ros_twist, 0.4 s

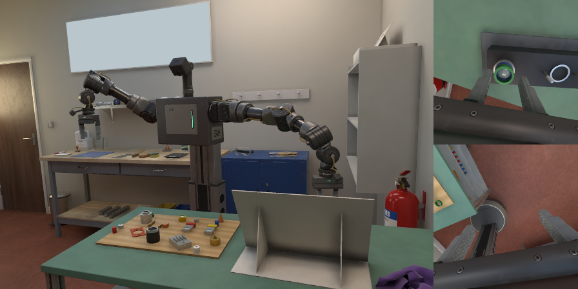R 455 -364 390, 0 0 -100, 0 -100 0, 110. L 317 824 122, 0 0 -100, 36 -93 0, 46. Base. Camera 1616 1050 557, -87 -48 -14, -48 88 -4

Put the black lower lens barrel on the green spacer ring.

right_twist: {linear: {x: 0.000, y: 0.000, z: 0.000}, angular: {x: 0.00, y: 0.00, z: 0.00}}
right_gripper: {position: 0.110}
left_twist: {linear: {x: 0.111, y: -0.188, z: 0.090}, angular: {x: 0.00, y: -0.01, z: 0.09}}
left_gripper: {position: 0.049}
cmd_vel: {linear: {x: 0.000, y: 0.000}, angular: {z: 0.000}}
